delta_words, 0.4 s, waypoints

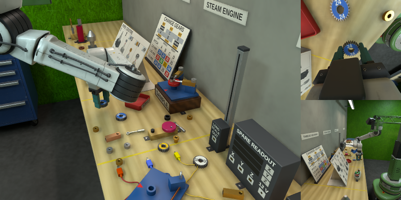R -227 624 959, 0 100 0, -53 0 -85, 51. Base. Camera 683, 0 54 84, 100 0 0

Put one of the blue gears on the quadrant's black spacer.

R left 22 up 45 away 57 cw 17 close 10 B500500500
